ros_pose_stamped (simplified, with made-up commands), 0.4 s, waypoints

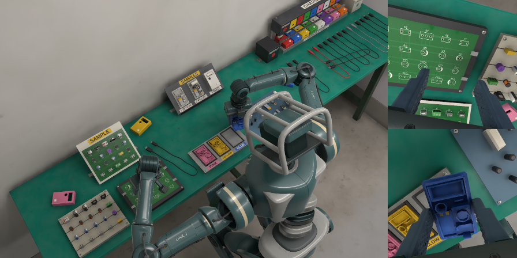R 384 -120 98, 0 -1 -100, -38 -93 1, 53. L 344 392 133, 22 14 -97, -1 99 14, 60. Base. Camera -361 623 1474, 49 -33 -81, -60 -80 -3
right_pose: {position: {x: 0.3838, y: -0.1198, z: 0.0984}, orientation: {x: 0.981, y: -0.193, z: -0.001, w: 0.004}}
right_gripper: {position: 0.0533}
left_pose: {position: {x: 0.3438, y: 0.3917, z: 0.1325}, orientation: {x: 0.004, y: 0.992, z: 0.069, w: 0.109}}
left_gripper: {position: 0.0604}
base: {forward: 0.0000, left: 0.0000, turn_left: 0.000}

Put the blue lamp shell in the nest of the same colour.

right_pose: {position: {x: 0.3699, y: -0.0846, z: 0.0585}, orientation: {x: 1.000, y: -0.013, z: -0.001, w: 0.004}}
right_gripper: {position: 0.0496}
left_pose: {position: {x: 0.3438, y: 0.3918, z: 0.1325}, orientation: {x: 0.004, y: 0.992, z: 0.068, w: 0.109}}
base: {forward: -0.0002, left: 0.0000, turn_left: 0.000}
